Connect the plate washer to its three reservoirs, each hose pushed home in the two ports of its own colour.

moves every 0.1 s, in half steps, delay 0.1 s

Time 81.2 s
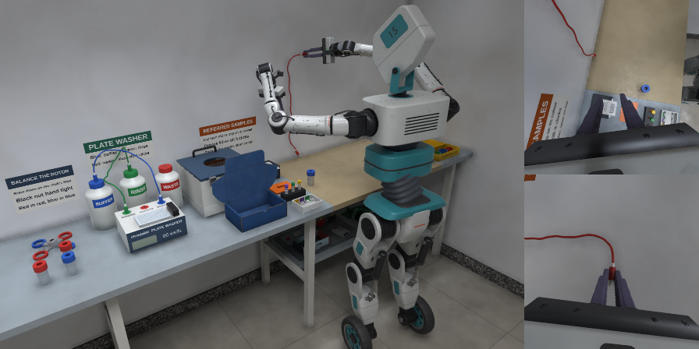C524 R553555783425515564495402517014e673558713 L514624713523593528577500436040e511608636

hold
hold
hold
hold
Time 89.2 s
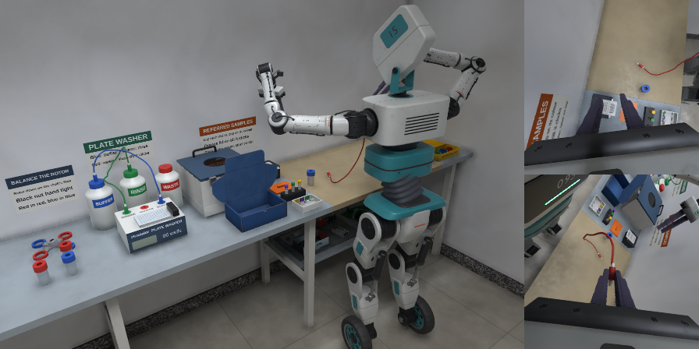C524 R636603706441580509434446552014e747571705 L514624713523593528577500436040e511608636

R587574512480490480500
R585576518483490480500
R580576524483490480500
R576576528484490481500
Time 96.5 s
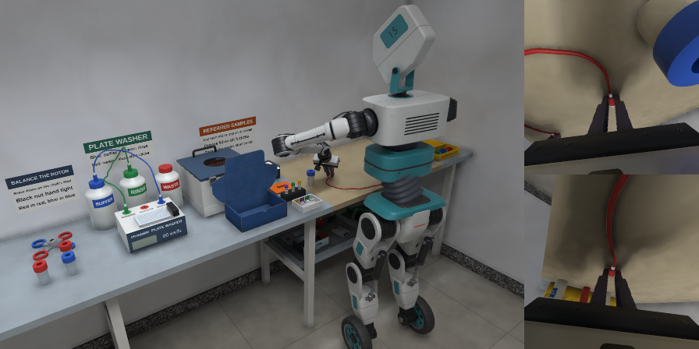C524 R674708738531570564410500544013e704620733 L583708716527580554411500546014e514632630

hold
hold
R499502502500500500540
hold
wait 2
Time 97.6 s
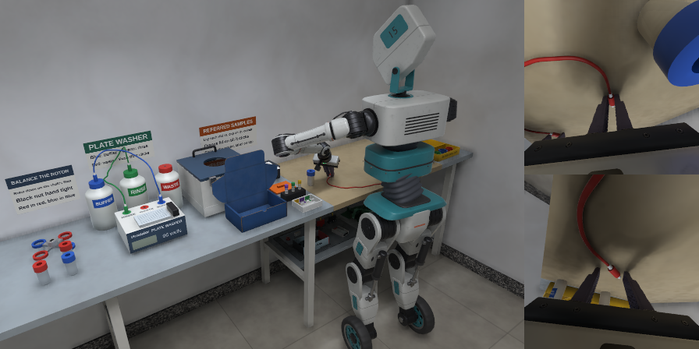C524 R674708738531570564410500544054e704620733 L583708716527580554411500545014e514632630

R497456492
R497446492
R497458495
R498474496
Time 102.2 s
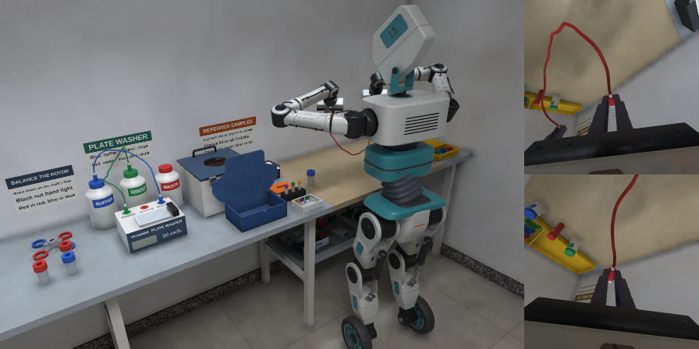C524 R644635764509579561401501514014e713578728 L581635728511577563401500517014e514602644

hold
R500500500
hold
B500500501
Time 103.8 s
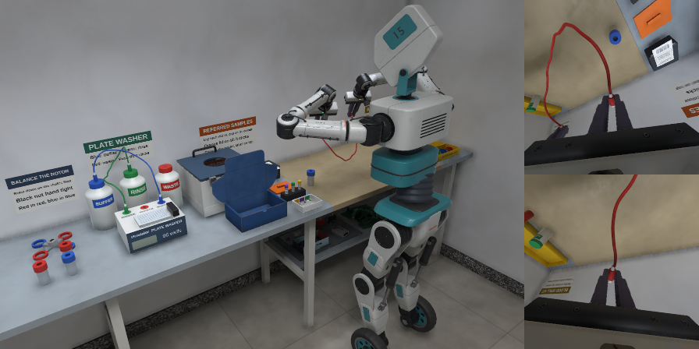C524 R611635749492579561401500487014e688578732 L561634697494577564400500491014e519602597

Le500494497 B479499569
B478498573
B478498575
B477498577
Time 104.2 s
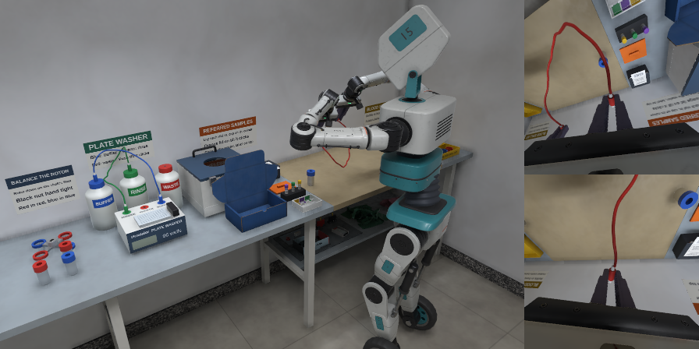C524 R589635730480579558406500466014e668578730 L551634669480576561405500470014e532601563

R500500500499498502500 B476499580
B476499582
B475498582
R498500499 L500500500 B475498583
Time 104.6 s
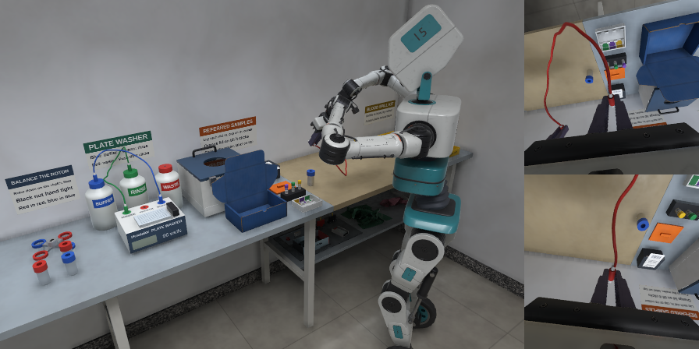C524 R570634704465579551417500444014e647579723 L548634635466576555415500447014e555601527

R500500500 B475498583
B476498583
B476498582
B476498581
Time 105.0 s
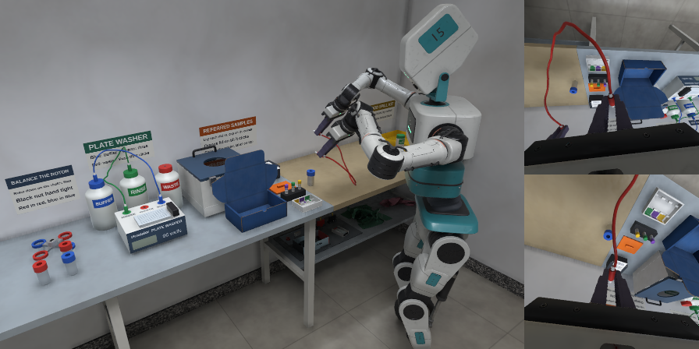C524 R557634672454579540434500424014e626579710 L553634600453576544431500427014e588601498

B476498579
B477498577
B478499574
B479499571
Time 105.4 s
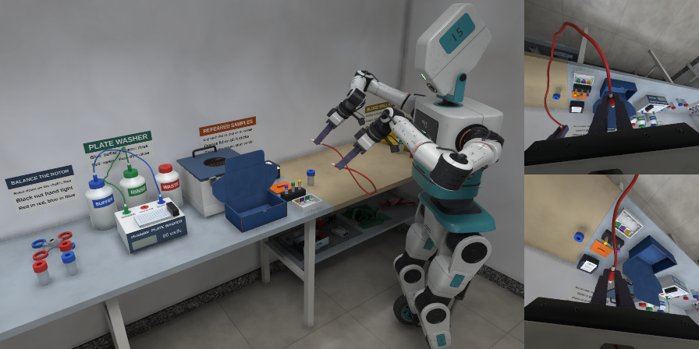C524 R553634640445579528455500411014e610579694 L567634569444576531451500413014e625601478

B480499568
B481499564
R500500503 B482499559
B483499555
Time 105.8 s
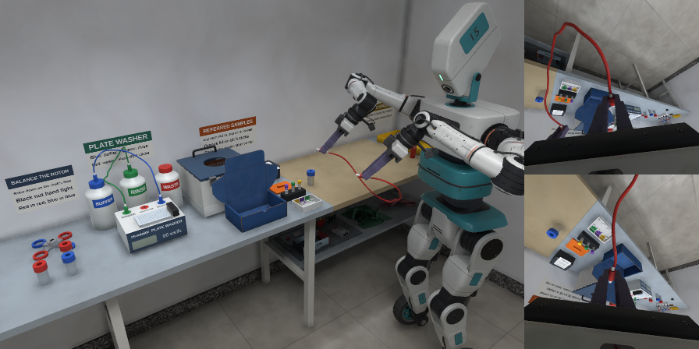C524 R555634612440579515475500403014e600579676 L584634545438576519471500404014e661601469

L499500502 B485499550
B487499545
B488500540
B490500534
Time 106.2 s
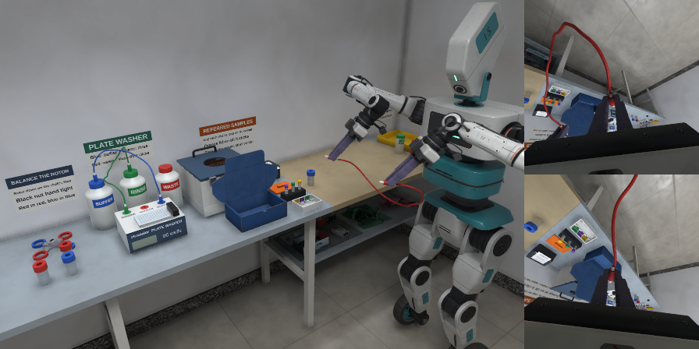C524 R561634592439579506490500400014e596579663 L600634531436576509486500401014e687601467

B492500528
R499500502 L499500502 B493500522
B495500516
R500500503500502500500 L499500502 B497500510
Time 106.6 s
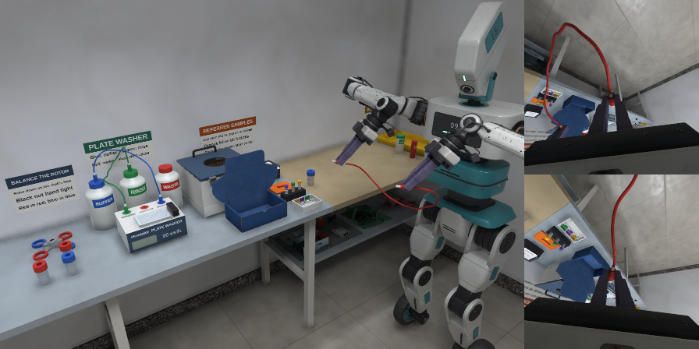C524 R566634581439579500500500400014e594579655 L610634524436576503495500400014e703601468

hold
B504500501
B511500500
B518500500
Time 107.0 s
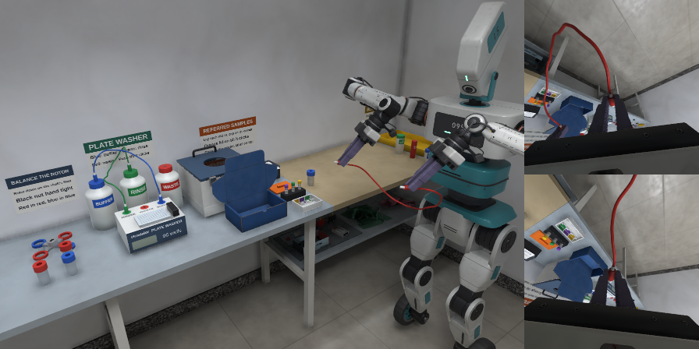C524 R567634579438579499501500400014e593579653 L612634522436576502497500400014e705601468

B525500500
B532500500
B538500500
B544500500
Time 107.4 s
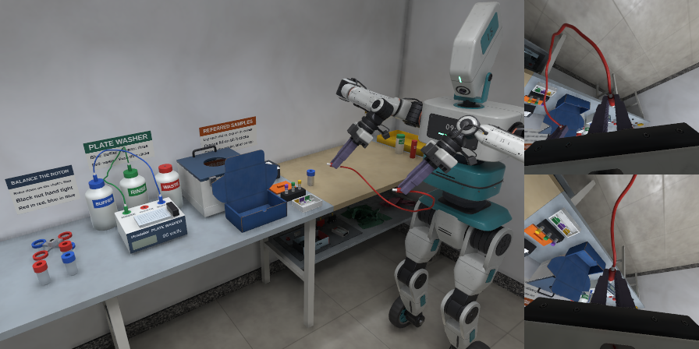C524 R558634574438579499501500400014e584579647 L603634517436576502497500400014e696601463

B550500500
B555500501
B559500501
B563500500
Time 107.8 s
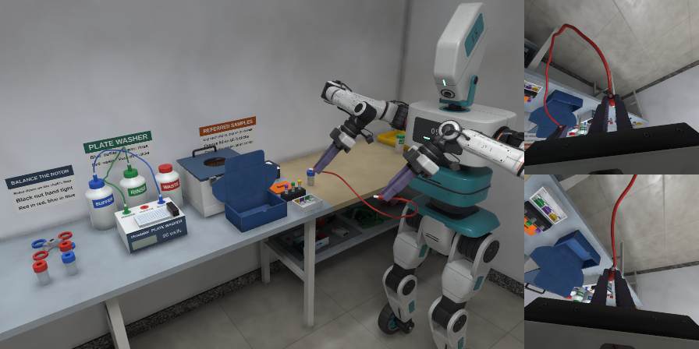C524 R539634562438579499501500400014e565579636 L584634506436576502497500400014e678601452

B566500500
B568500500
B569500500
B570500500
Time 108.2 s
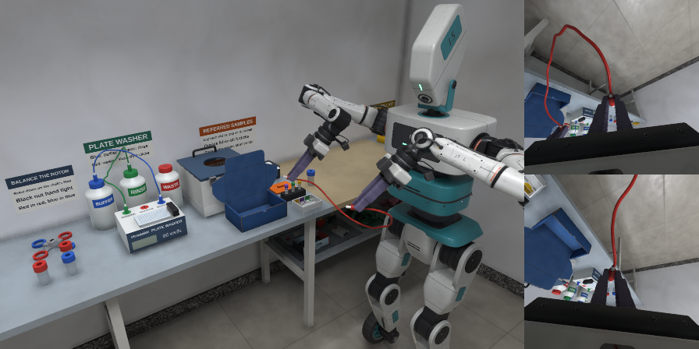C524 R514634547439579499501500400014e540579622 L558634491436577502497500400014e652601437

B570500501
B569500501
B568500500
B565500500
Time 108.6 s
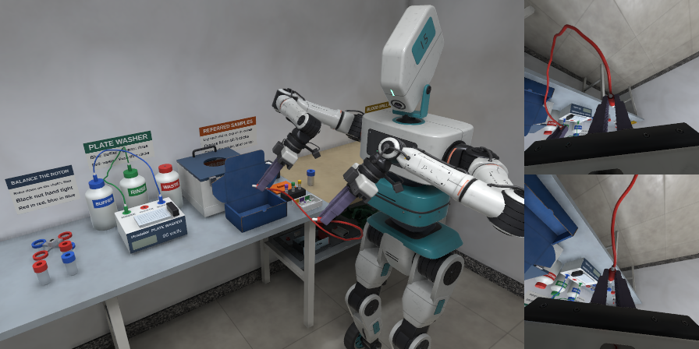C524 R487635531439579499501500400014e513579606 L532634475436577501497500400014e626601422

B562500500
L502500501 B559500500
B554500500
B549500500
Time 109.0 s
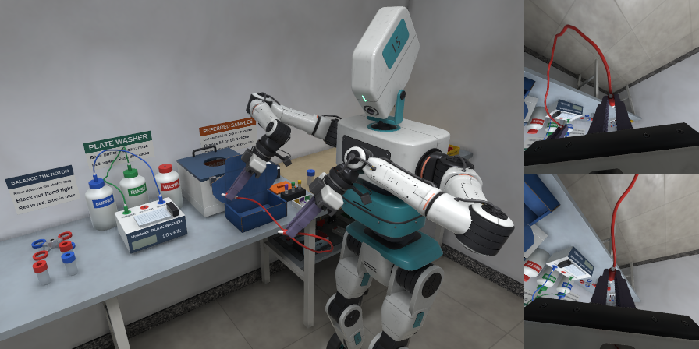C524 R462635517439579499501500400014e489579591 L507634461436577502497500400014e601601407

B544500500
B538500501
B531500501
B524500500
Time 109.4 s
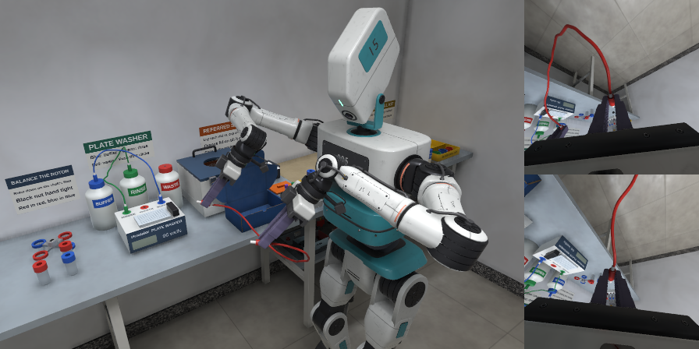C524 R445635507439579499501500400014e471579581 L490634450436577501498500400014e584601397

B517500500
B510500500
B504500499
B505500493
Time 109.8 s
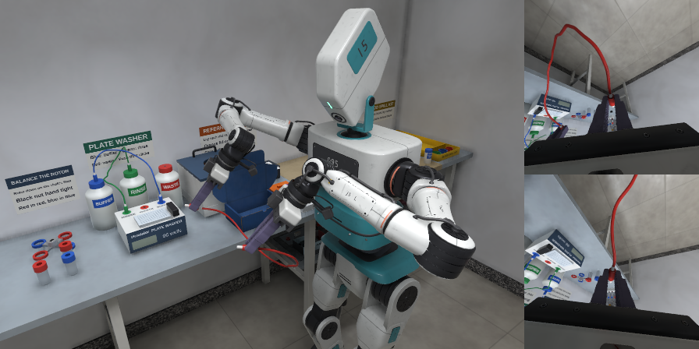C524 R438635503439579499501500400014e464579577 L483634446436577501498500400014e577601393

B510500482
B518499471
R496502502 L494502500 B525499461
R497502503 B531499452
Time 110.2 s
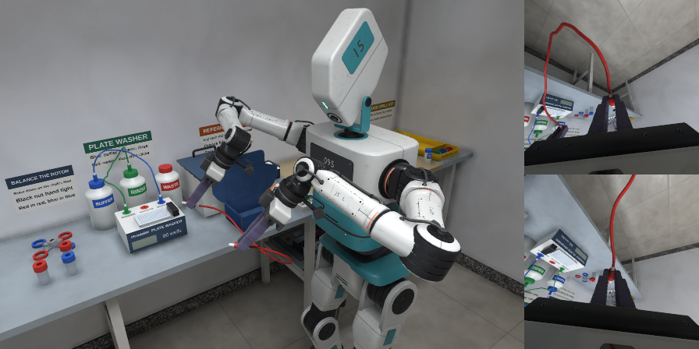C524 R434634508438579502496500400014e463579581 L476634449436576505493500400014e567601391

B536498443
L499500502 B540498436
B543497431
R499500502 B546497427
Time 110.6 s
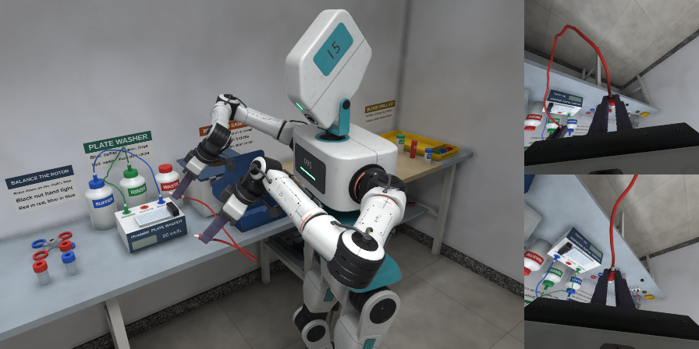C524 R419634526440579513479500402014e460579593 L450634461438577516476500403014e530601388

B547497424
B548497423
B548496423
B546496426
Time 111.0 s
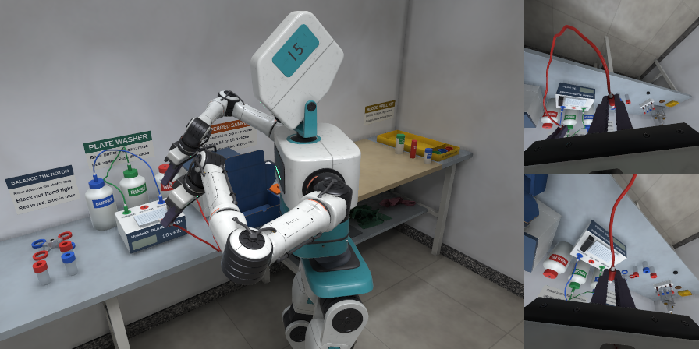C524 R404634555444579526457500410014e460579610 L419634484443577530454500411014e480601395

B543497430
B540498435
B537498441
B532498449
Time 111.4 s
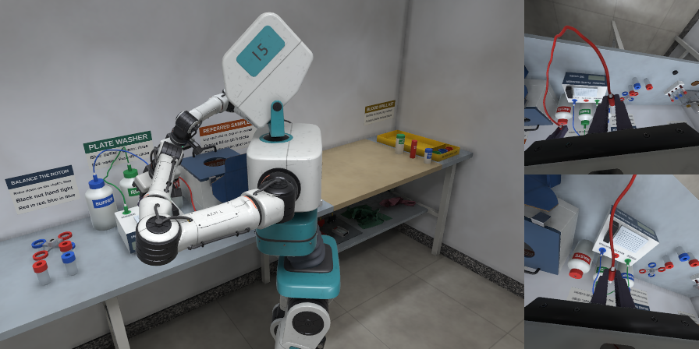C524 R396634584452579538438500421014e463579626 L396634512451577541436500423014e436601412

B526499458
B520499467
R501498496 L503498497 B513500478
B506500489
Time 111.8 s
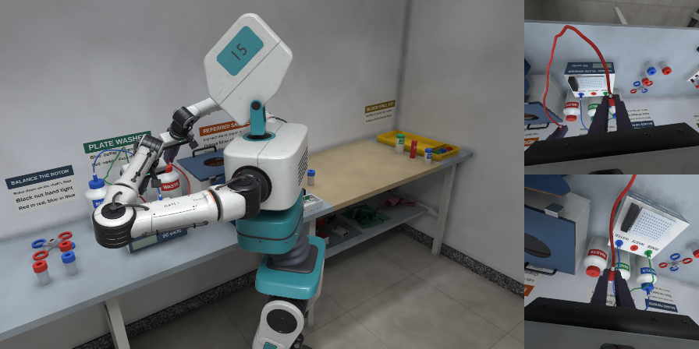C524 R395635603457579544428500430014e467579635 L385634532457577547426500433014e411601427

L501500496
hold
hold
hold
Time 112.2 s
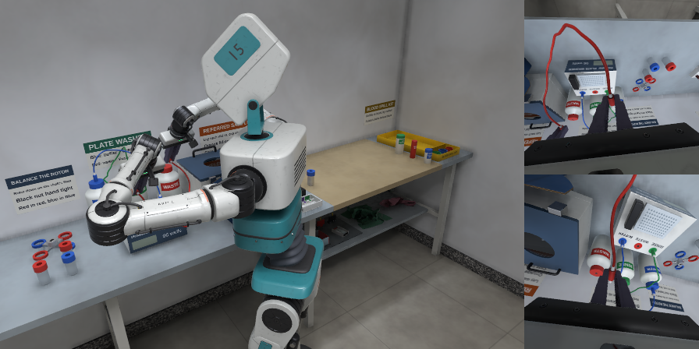C524 R395634605458579545427500432014e468579636 L384634534458576549425500434014e408601428

hold
R497466510496504505500 L496500517504496495500
R492434525489508509500 L489500538509488489500
R488426532476516522500 L485502551520476480500
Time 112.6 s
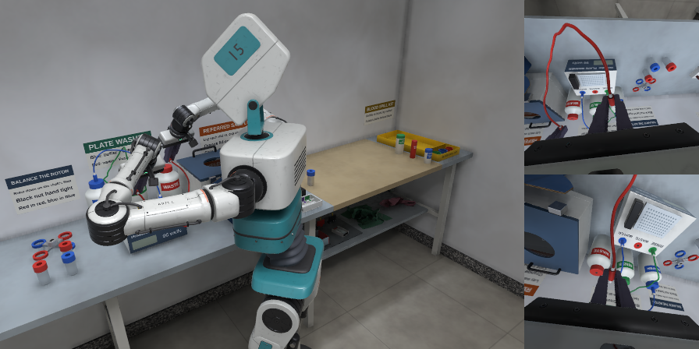C524 R395632606457579545426498433014e469578636 L383634535458577549425502433014e407601430

R485434532465526531500 L483504557530462468500
R485446529460530534500 L484506555534458461500
R485464527457530534500 L487508549535458459500
R487476528456528533500 L487508549535456459500
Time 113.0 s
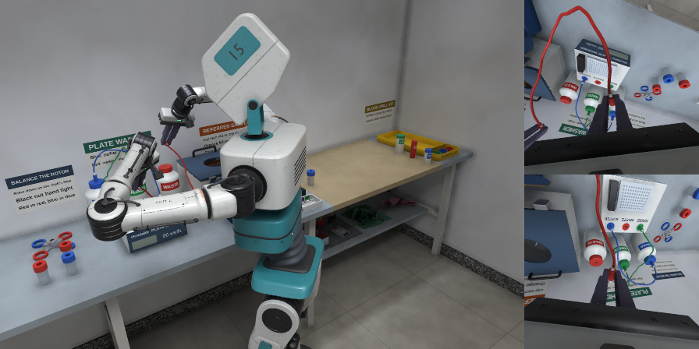C524 R392617613448578534419468450014e479578643 L380635547463576553448530420014e403605439

R487480528453528531500 L485510548531456458500
R488484526451528526500 L487510549531458455500e493522533
R486488525449526525500 L487512549531458455500e495524527
R485490527449526522500 L487512549529460454500
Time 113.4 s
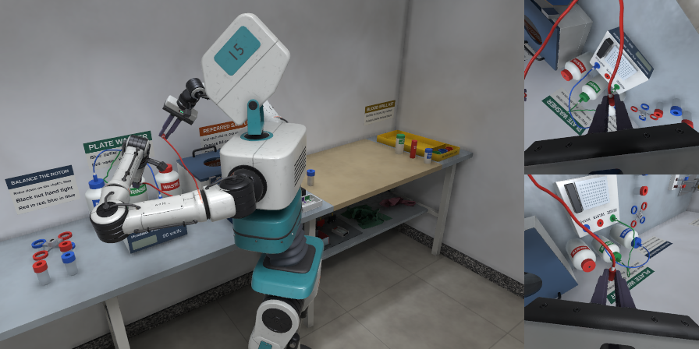C524 R389612619436575519423438486014e489585650 L377638558468573560491561421014e402611446

R487492528448526521500 L485512551528460453500
R487494528446524520500 L484514552528460453500
R488496529446524517500 L486514554526460451500
R488496529444522513500 L487516552525460450500
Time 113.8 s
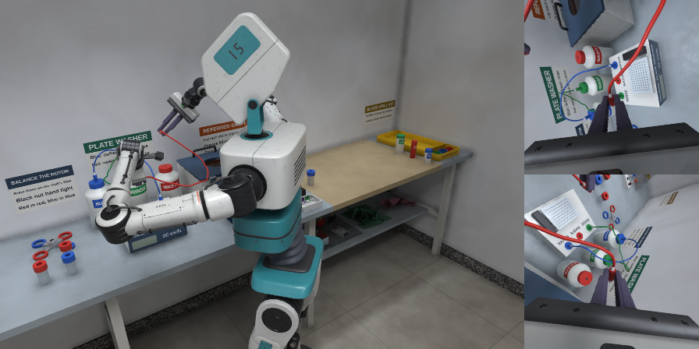C524 R386610625427568503435429528014e498592654 L374641569475570567538571440014e401617454

R488498529443520511500 L484516552523460449500
R488502529441520510500 L484518552522462450500
R487504531443518509500 L486518554520462449500e505522544
R487508531442516506500e524514502 L486520554520462446500e506520545
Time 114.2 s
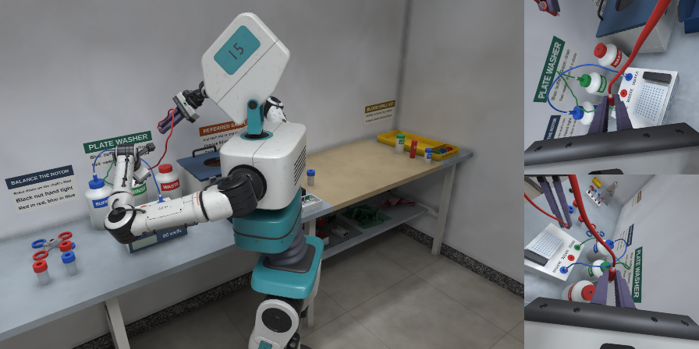C524 R383610631420559488449445566014e505598656 L370644581481567572577555469014e401624464

R490514531439516503500 L483524554520464446500e509522548
R490524531441514502500 L483530554518464445500
R490542531445512500500 L484542552516466448500
R491574526459508499500 L488556542510476464500
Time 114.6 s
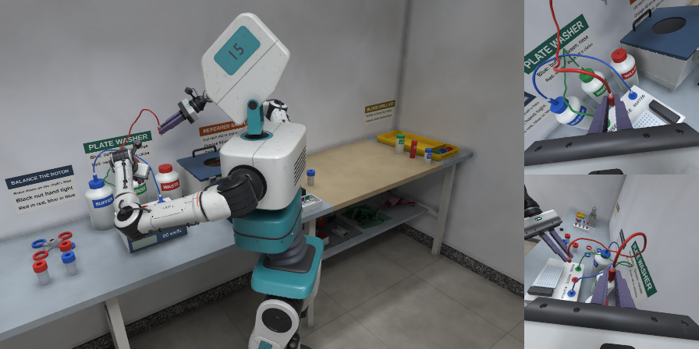C524 R381614638417548472459481589014e509602656 L367650593488563577598519500014e403629475

R494600519477504499500 L492566528506488481500
R498588509 L495554515
R502560501 L496534505501498498500
R501534498 L500518500
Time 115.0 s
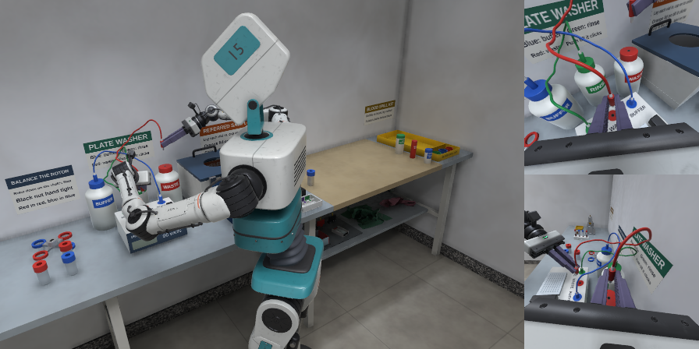C524 R379632643416542466463500593014e511608656 L365663600491560579599500512014e407635482

R501518498 L501510498
R498508499
R500504500 L498502499
hold
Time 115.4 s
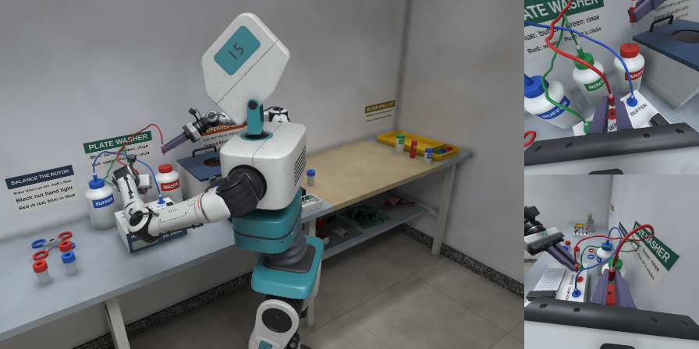C524 R379637642416542466463500593014e511609656 L365665600490560579599500512014e408636482

R500500500 L500500500
hold
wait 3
L503500500
hold
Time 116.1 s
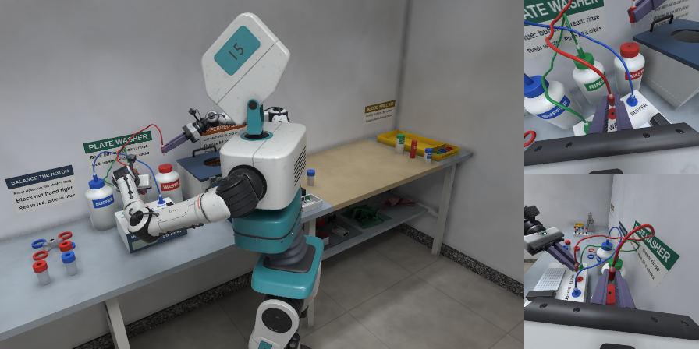C524 R379637642416542466463500593014e511609656 L365666600491560579599500512014e408636482

hold
hold
R499516504499500502500 L496516499502500501500
R496532507 L491530498506500502500
R495538506 L492538501507500501500
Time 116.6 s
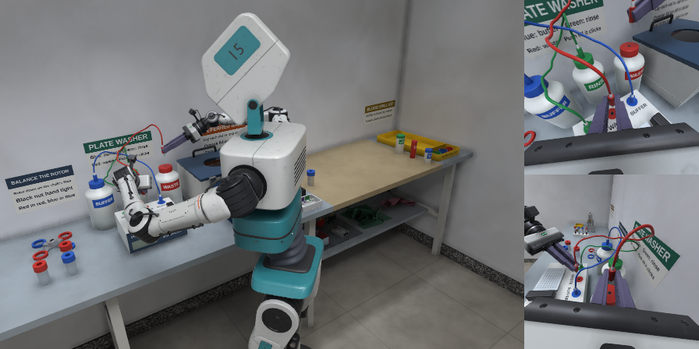C524 R379638643416542466463500593014e511610656 L365667600490560579599500512014e408637482

R497538503 L494538500
R500534503 L499536502
R500530503 L500532500
R500522500 L500522500
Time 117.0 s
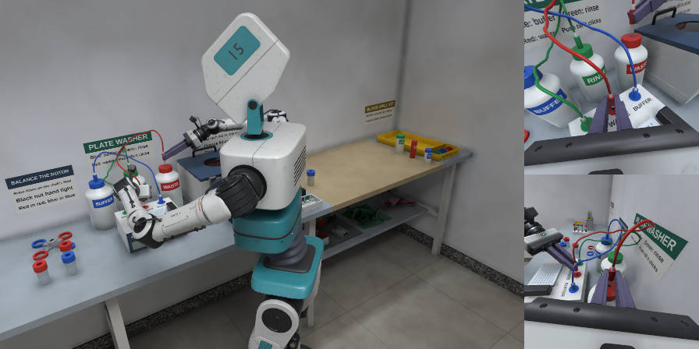C524 R378647644415541466463500593014e510612656 L364675600490557581599500512014e411642482

R501516498 L500514500e500502497
R501512498 L500514500e500502497
R500516500 L500518497500500500500e503506500
R500524500500500500500 L503524500e506506502
